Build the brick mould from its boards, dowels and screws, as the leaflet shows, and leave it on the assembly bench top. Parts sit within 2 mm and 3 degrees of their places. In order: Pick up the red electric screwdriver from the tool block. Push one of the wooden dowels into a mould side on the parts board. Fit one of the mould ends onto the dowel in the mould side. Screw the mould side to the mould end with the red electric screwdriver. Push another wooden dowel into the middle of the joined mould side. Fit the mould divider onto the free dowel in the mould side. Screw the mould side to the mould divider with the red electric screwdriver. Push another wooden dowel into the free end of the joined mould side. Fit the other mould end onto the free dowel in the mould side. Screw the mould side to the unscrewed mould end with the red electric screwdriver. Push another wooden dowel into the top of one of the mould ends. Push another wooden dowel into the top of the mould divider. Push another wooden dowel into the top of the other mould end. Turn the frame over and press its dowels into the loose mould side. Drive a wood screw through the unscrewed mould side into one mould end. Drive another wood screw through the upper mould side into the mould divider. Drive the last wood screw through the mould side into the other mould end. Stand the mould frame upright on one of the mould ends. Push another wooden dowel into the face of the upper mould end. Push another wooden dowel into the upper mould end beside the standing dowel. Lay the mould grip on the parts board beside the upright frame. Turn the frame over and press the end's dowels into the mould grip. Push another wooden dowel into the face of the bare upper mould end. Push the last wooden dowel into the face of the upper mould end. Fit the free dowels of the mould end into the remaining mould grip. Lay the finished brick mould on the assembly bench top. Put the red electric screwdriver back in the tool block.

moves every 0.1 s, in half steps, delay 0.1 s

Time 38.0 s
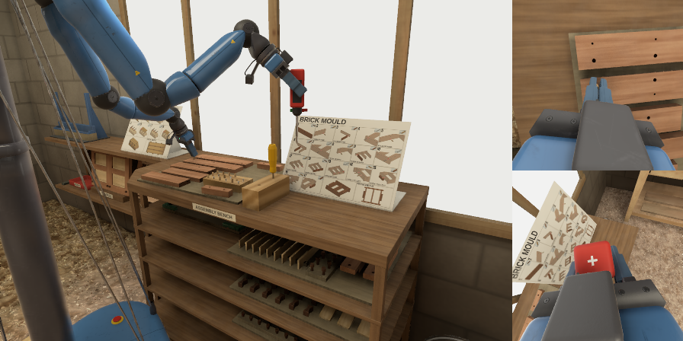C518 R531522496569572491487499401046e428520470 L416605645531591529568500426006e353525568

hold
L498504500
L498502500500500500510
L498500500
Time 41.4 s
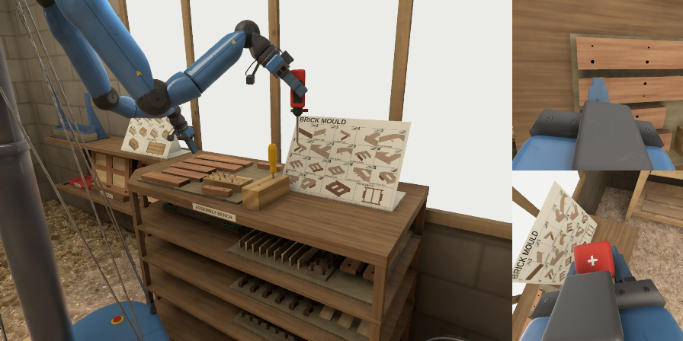C518 R532522497569572491487499401046e429520470 L417600643533592522579486440009e352526567

L493490458455444480540
L494496460452442483540
L498498463452444485534
L498498463451444489500
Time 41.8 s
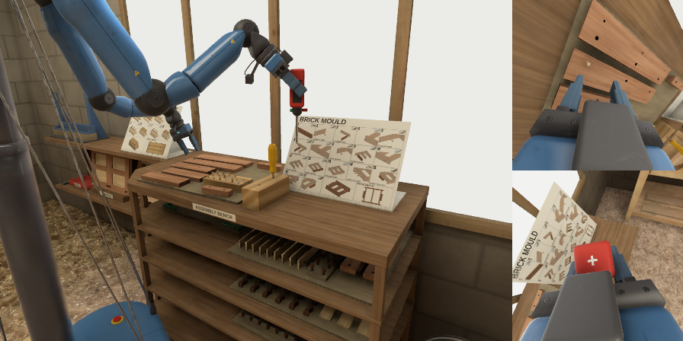C518 R531522496569572491487500401046e428520470 L416599634540592506591461487067e349526566

L496496462451444491500
L494494460450444495500
L495494458449444499500
L494492460449444501500
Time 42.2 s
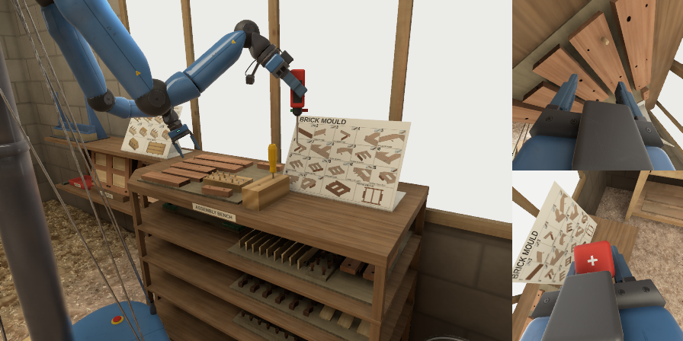C518 R531522496569572491487500401046e429520470 L415598625544589489584463541072e348527566

L494494460446446503500
L494498460445448507500
R500498502 L496504464449452509500
L497522475466468507500
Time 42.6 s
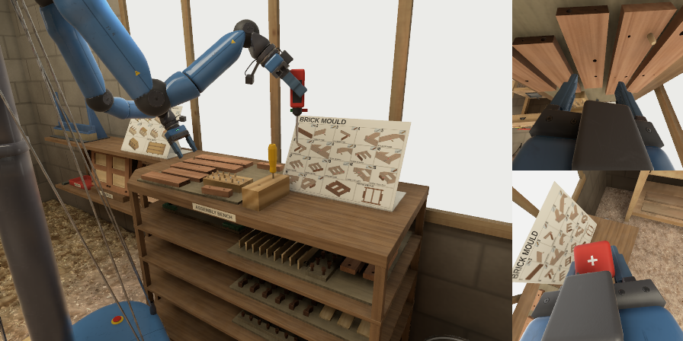C518 R531522496569572491487500401046e429520470 L414597617548583473560491580072e347527566

L497540487481482504500
L497530495
L498510500
hold
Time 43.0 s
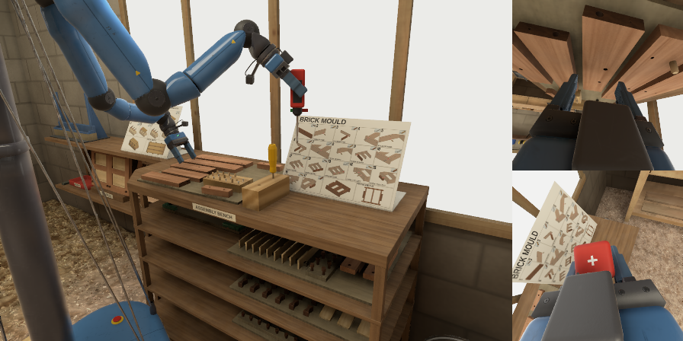C518 R531522496569572491487500401046e429520470 L414603615549582470553500585072e348526568

hold
hold
L498516500500500502500
L498532502
L498536502
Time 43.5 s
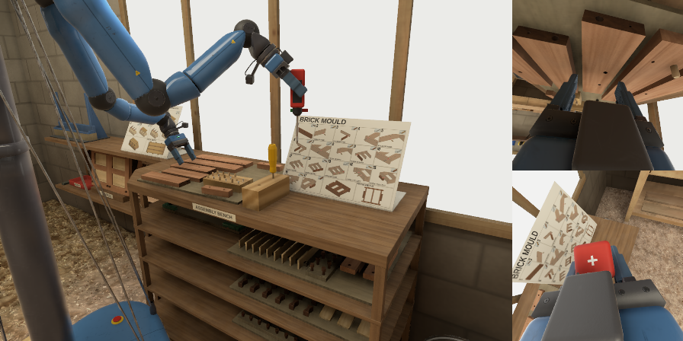C518 R531522496569572491487500401046e429520470 L414607615548582469553500585072e349525570

L498530502
L498518500
hold
hold
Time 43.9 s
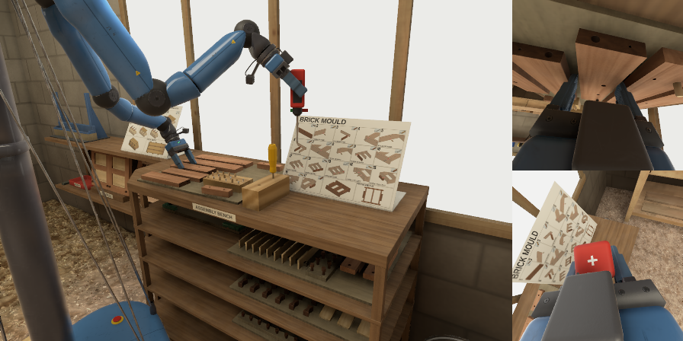C518 R531522496569572491487500401046e429520470 L414611615548582470553500585072e351524572

L498500498500500500460
L500500500500500500460
L500500500500500500460
hold
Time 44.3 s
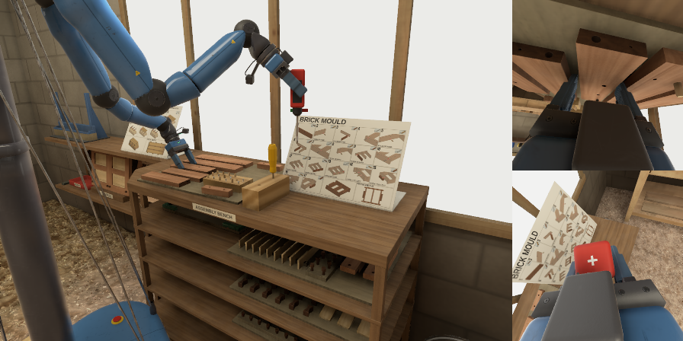C518 R531522496569572491487500401046e429520470 L414611615548582470553500585069e351524572

L498498500500500500460
L498498500500500500490
L500498500500500500490
L500498500500500500490
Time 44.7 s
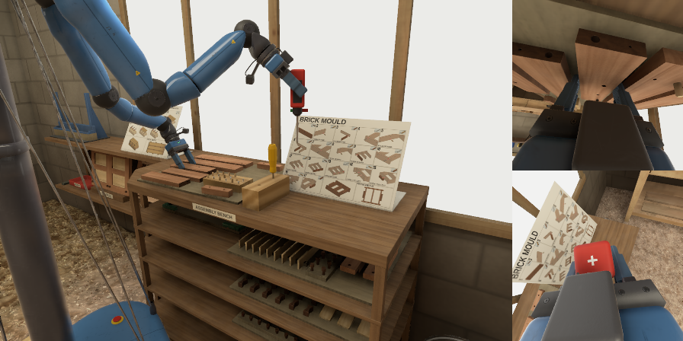C518 R531522496569572491487500401046e429520470 L414611615548582470553500585064e351524572

hold
hold
hold
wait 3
R498526500 L498474500
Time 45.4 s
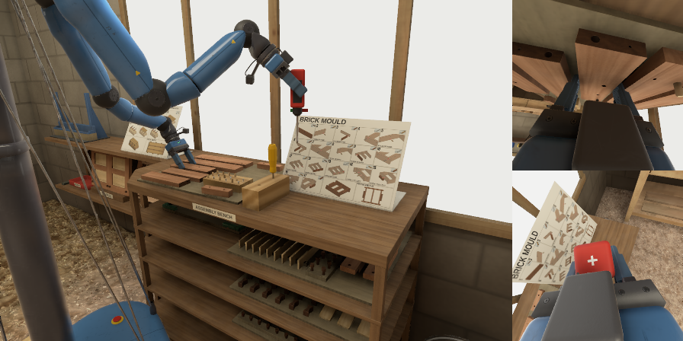C518 R531522496569572491487500401046e429520470 L414611615548582470553500585064e351524572

R498558500 L500448500500502498500
R497580497 L499440504506512493500
R497592497 L498442508511524488500
R498600500 L499450514521540478500
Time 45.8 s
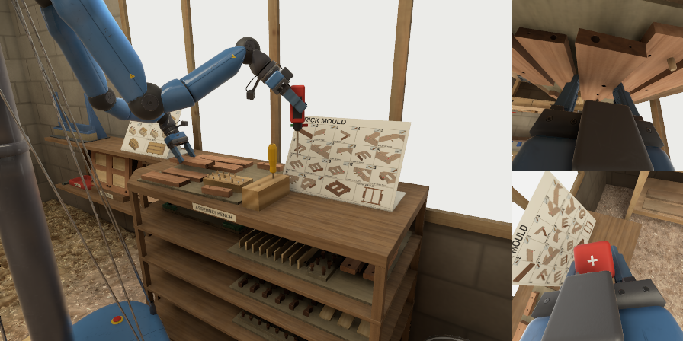C518 R531539496569572491487500401046e423523467 L414599616549582469561494579064e348526568

R498598502 L498460520531556470500
R498584502 L497466524534562466500
R498566500 L499466524536562465500
R496536499 L497464522539562463500
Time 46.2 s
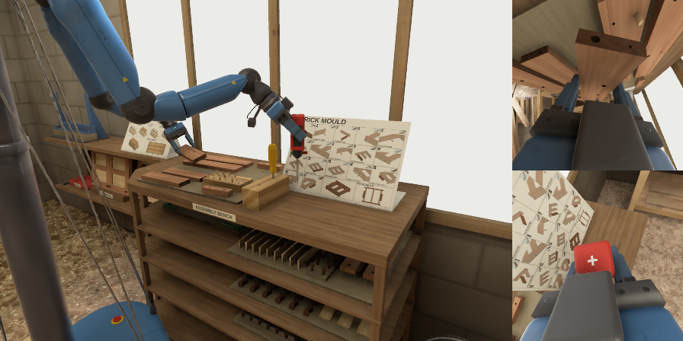C518 R531558496569572491487500401046e420524466 L414591621554577466583460540064e348525572

R496510499 L497464522539560463500
L497464522539558463500
L497464522541560464500
L497466522543558462500
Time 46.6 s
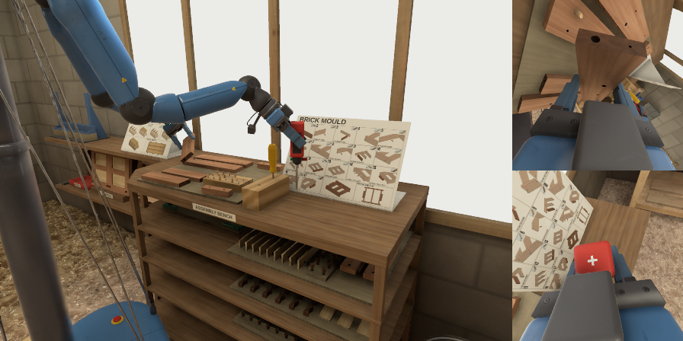C518 R531560496569572491487500401046e419524465 L413584626558573463574434486064e348523576

L497464524543556462500
L497464522543556462500
L497464522543556460500
L497464522543554460500
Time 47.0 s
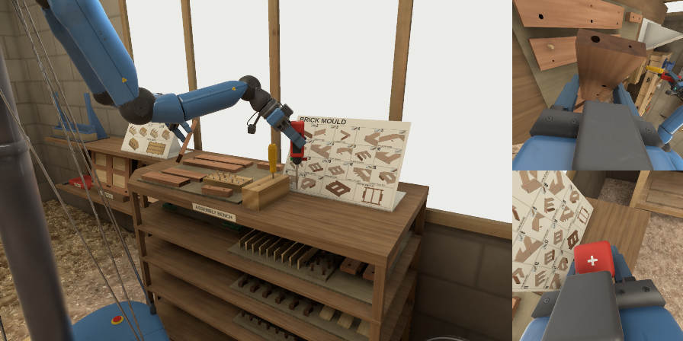C518 R531560496569572491487500401046e419524465 L413576631562568461537430438064e348521580

L497464522545552461500
L497464522548552459500
L495466521548552459500
L497464524548550459500
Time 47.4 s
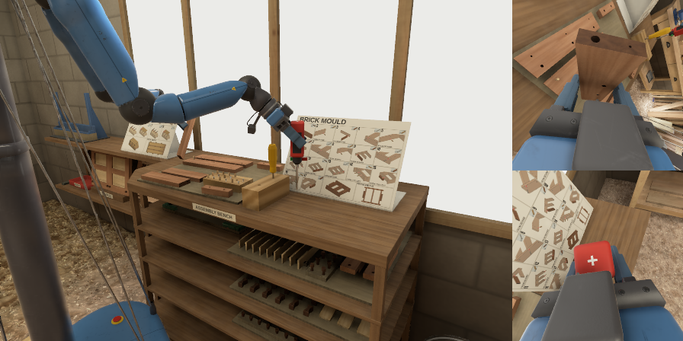C518 R531560496569572491487500401046e419524465 L412569636566563459488455412064e348519585

L497464522546548459500
L498472520543542462500
L496486518538536467500
L498512510525522479500
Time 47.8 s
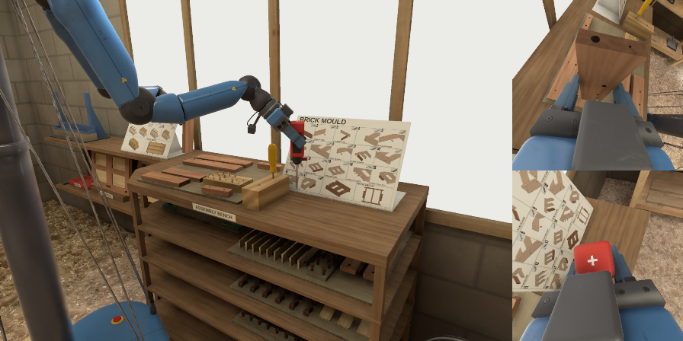C518 R531560496569572491487500401046e419524465 L412564641569557456451493413064e348515591

L497534503512510490500
L498528500
hold
hold
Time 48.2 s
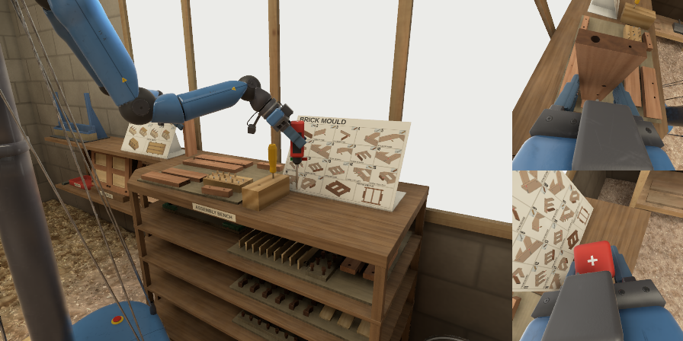C518 R531560496569572491487500401046e419524465 L412569641570557456447500415064e349514593

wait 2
L498498500
hold
L498504500
L497508497500502498500
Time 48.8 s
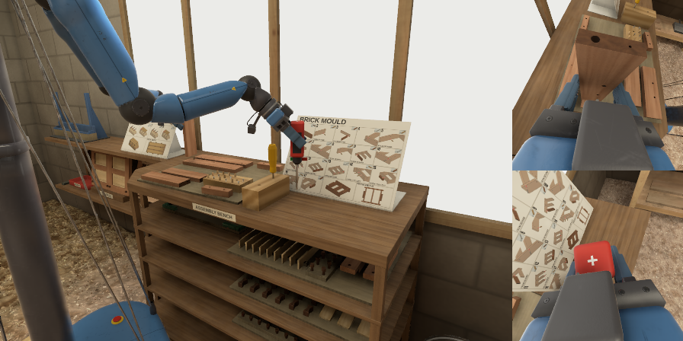C518 R531560496569572491487500401046e419524465 L412569641570557456447500415064e349514593

L497514497
L498518500500500500500
L500520500
L498520500
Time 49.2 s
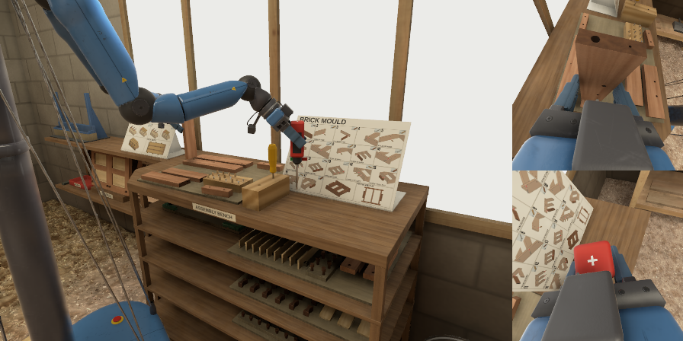C518 R531560496569572491487500401046e419524466 L411572641570556456447500416064e349513595

L498518498
hold
hold
hold
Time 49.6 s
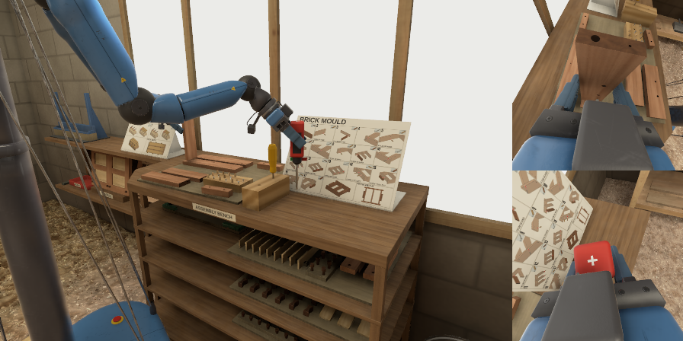C518 R531560496569572491487500401046e419524465 L412573641570556456447500415064e349512596

L498508500
R500496502 L498504498502500502516
L498502498
hold
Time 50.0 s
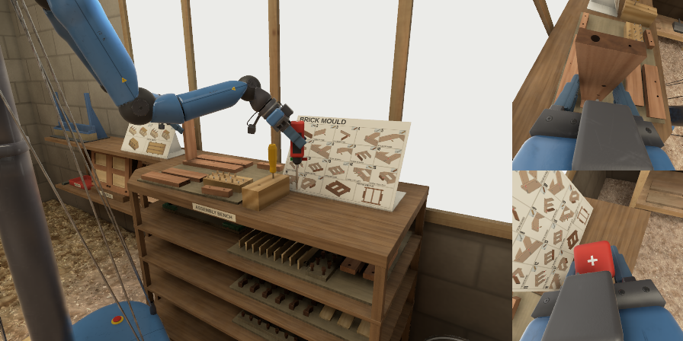C518 R531560496569572491487500401046e419524465 L412573641570556456447500415064e349513595

L498502500
hold
hold
L500494498
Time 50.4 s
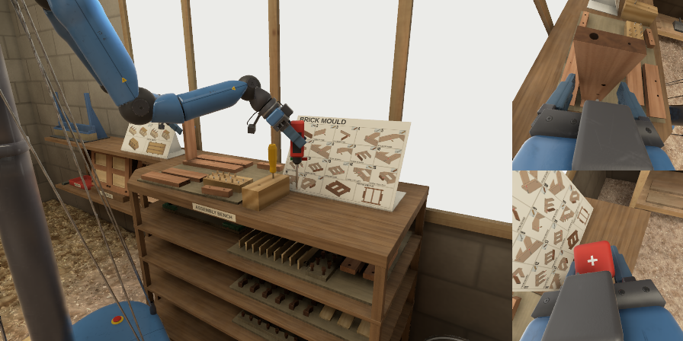C518 R531560496569572491487500401046e419524466 L411573641570557456447500415080e349513595

L502468498
L506436499
L509414498
L511408496
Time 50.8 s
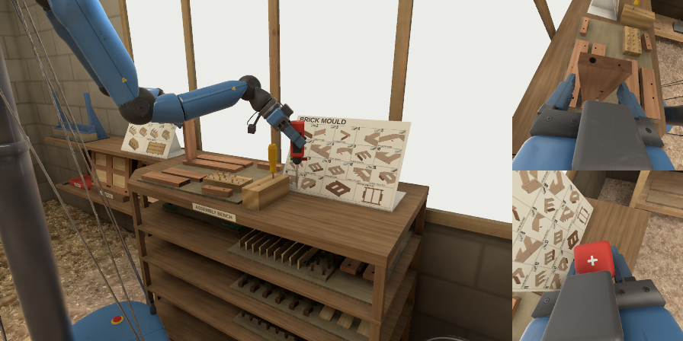C518 R531560496569572491487500401046e419524465 L413561641569557456447500415080e349515591

L511410498
L509424498
L504456499
L500484500
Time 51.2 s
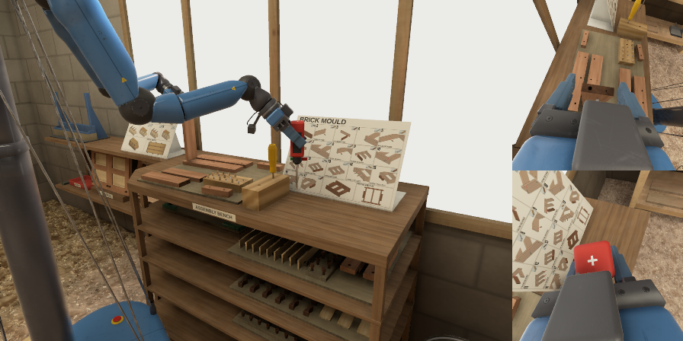C518 R531560496569572491487500401046e419524465 L415546640569557456447500415080e349516590

hold
L498500500498500498460
L498500500498500500460
L498500500500500500460
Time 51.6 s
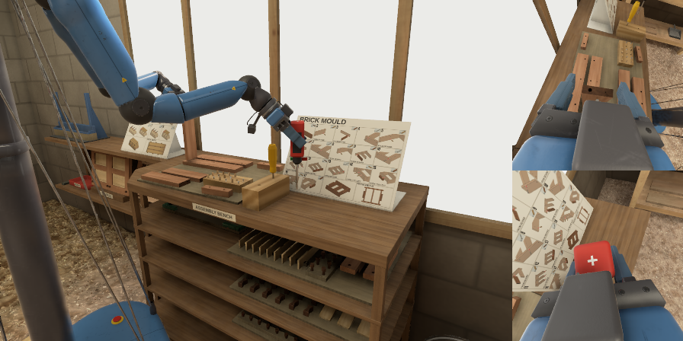C518 R531560496569572491487500401046e419524465 L415546640570556456447499415080e349516590

hold
L500500500500500500460
L500498500500500500462
hold
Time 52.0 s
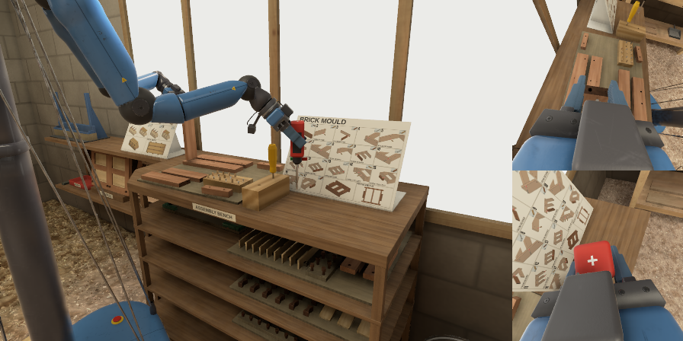C518 R531560496569572491487500401046e419524465 L415546640570557456447500415040e349516590

L498500500
hold
hold
L498500500
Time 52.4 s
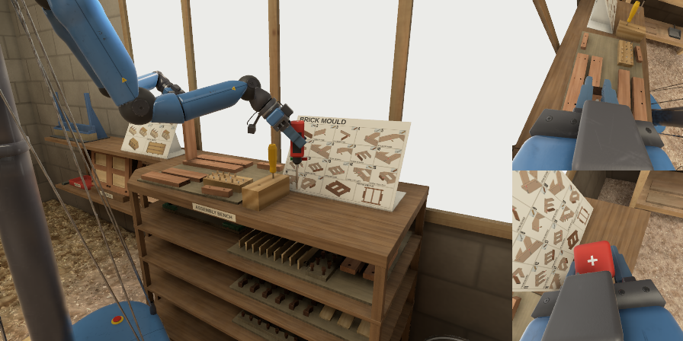C518 R531560496569572491487500401046e419524465 L415546640570557456447500415020e349516590

L500510500
L500522500
L498528500
L497536497
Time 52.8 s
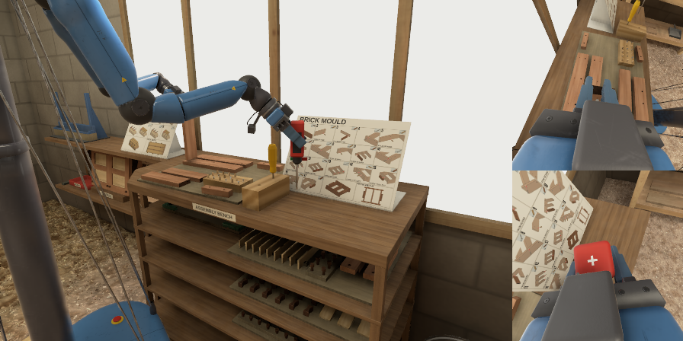C518 R531560496569572491487500401046e419524466 L415548640570556456446500416020e349515591

L498544498
L500550500
L502546500
hold
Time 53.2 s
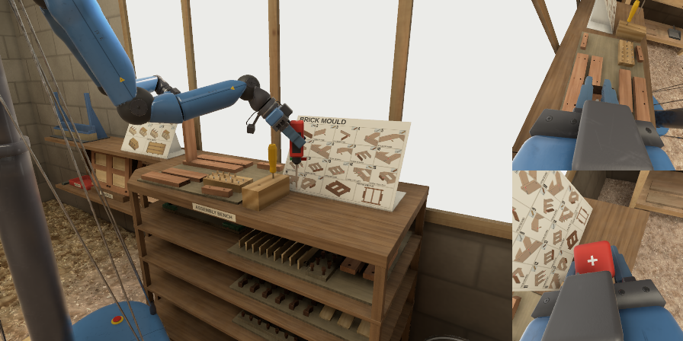C518 R531559495569572491487500401046e419524465 L414550640571554455446501416020e349515592

hold
hold
hold
hold
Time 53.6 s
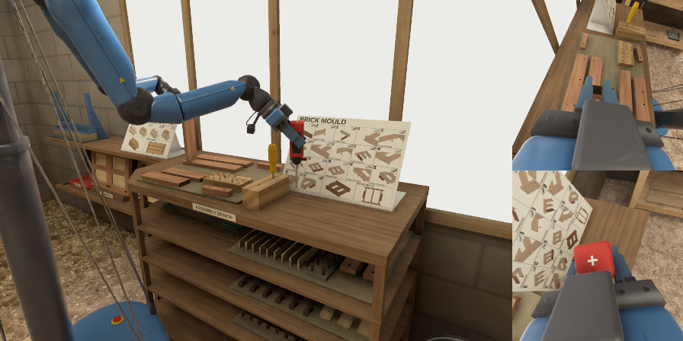C518 R531559495569572491487500401046e419524465 L414550640571554455446500416020e349515592

hold
hold
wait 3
R496500483500490500500 L502518500
R487500454500480502500 L504492501505498507530
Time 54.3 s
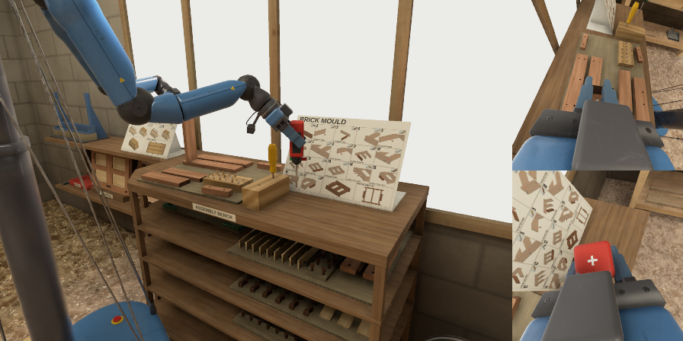C518 R531559495569572492488500401046e418525464 L414550640571554455446500416020e349515591

R479500428498474502500 L511474498509488504500
R474496412498472500500 L512464490514478501500
R472496412500472498500 L515470479517468498500
R477496427500478498500 L518476473519458496500
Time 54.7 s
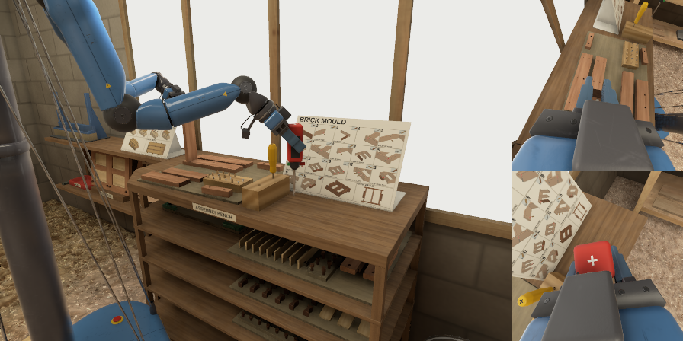C518 R527560479569572505508499400046e408529455 L417545640574558467457504410030e347521581

R488498461500488498500 L517482477520454494500
R498500491500496500500 L514490485520452492500
L505500489520452492500
L492508490521454490500
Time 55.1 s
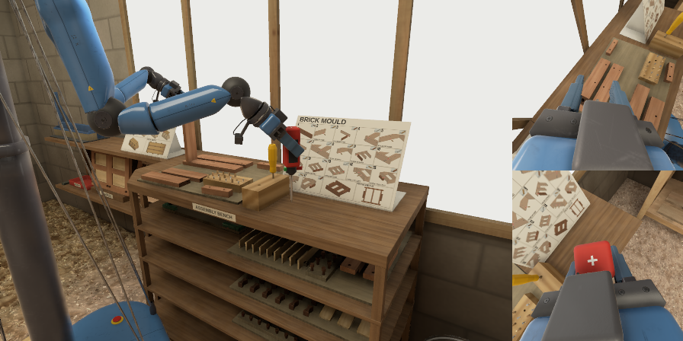C518 R524559471569572512517500401046e406529453 L420542634582557504491520402050e341529558

L480510489523454491500
L472510488523454491500
L470510487523454489500
L470512489523456489500
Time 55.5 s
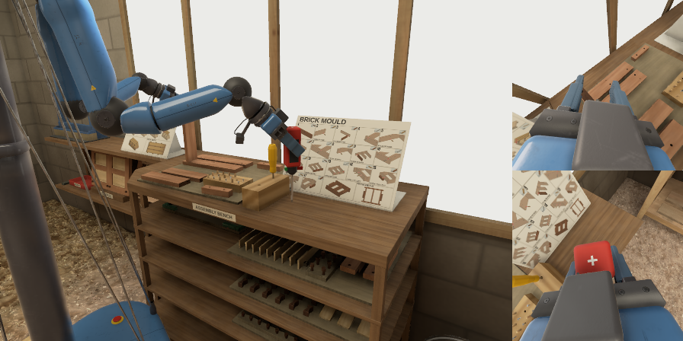C518 R525560472569572511517500401046e406529453 L416544632577548541526535410050e331530537

L473510492521462490500
L477508495518466492500
L479508495516470491500
L481506494514476491500
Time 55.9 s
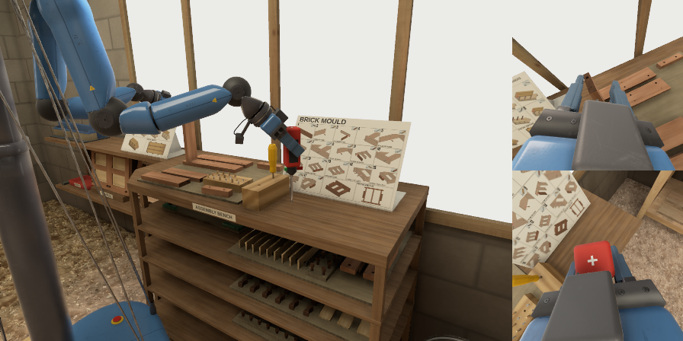C518 R525560472569572511517500401046e406529453 L410546630564535568552545428050e321528527

L483504492512480492500
L485504493510482494500
L485506493509482496500
R498498500 L485506495510480494500
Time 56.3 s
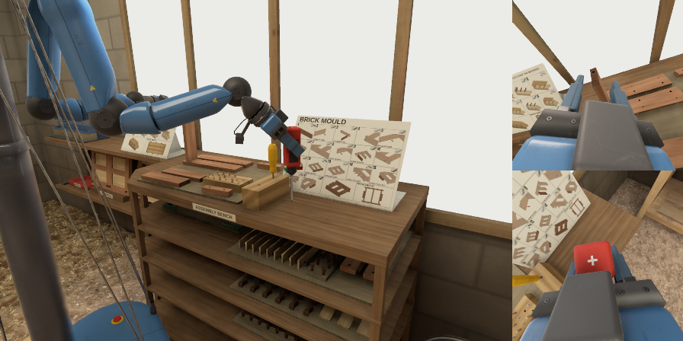C518 R524560472569572511516500401046e406529453 L407547628555526580565547440050e316527527

L482504496512478492500
L481504494514478493500
L481502492514478491500
L483512494511480486500
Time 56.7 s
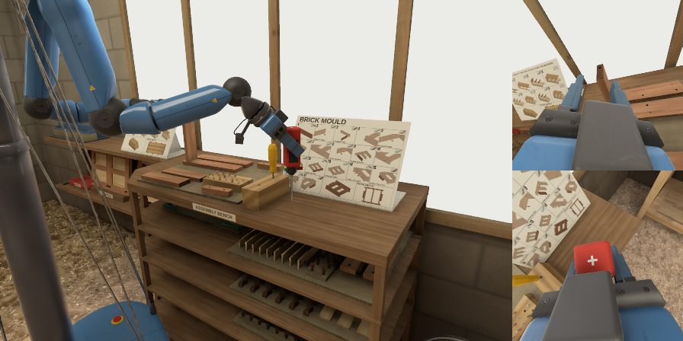C518 R524560472569572511516500401046e406529453 L403549627543515589575549456050e314527529

L486536497508486473500
L492558498504492464500
L500566500498502461500
L509566506492512463500
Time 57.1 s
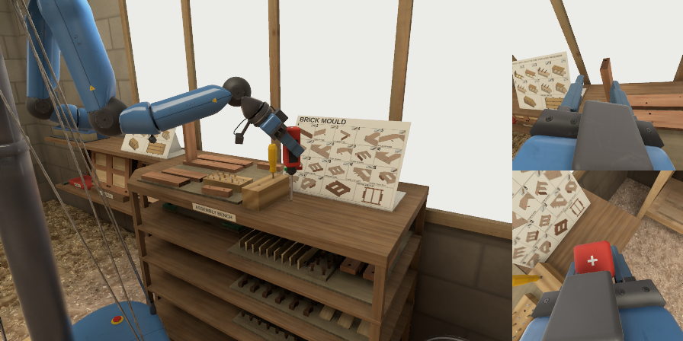C518 R524560472569572511516500401046e406529453 L401558626536503593587534465050e317528532

L512566509487518466500
L514564511486520468500
L519560518486518472500
L518546520486514479500
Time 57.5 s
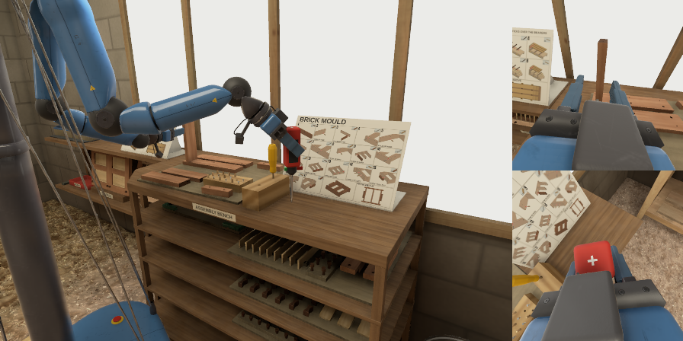C518 R524560472569572511516500401046e406529453 L404572628549500587587508452050e325530535

L510522512492508488500
L502506502
hold
hold
